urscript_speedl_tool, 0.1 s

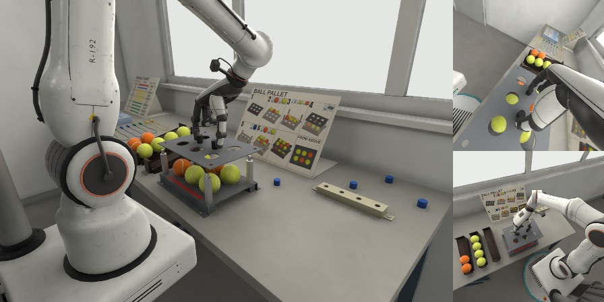R -71 256 767, -15 98 -16, -66 2 75, 63, tips 21 10 177, 22 124 178, 9 64 89, -15 61 79, -31 59 72. Base. Camera 436, -2 37 93, 100 4 0

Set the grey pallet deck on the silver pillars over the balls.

speedl(in_tool([-0.013, 0.080, 0.044, 0.00, 0.00, 0.00]), a=5)
rq_move(165)
set_thumb([0.000, 0.000, 0.000])
set_index([0.000, 0.000, 0.000])
set_middle([0.000, 0.000, 0.000])
set_ring([0.000, 0.000, 0.000])
set_little([0.000, 0.000, 0.000])
set_base([0.000, 0.000, 0.00])
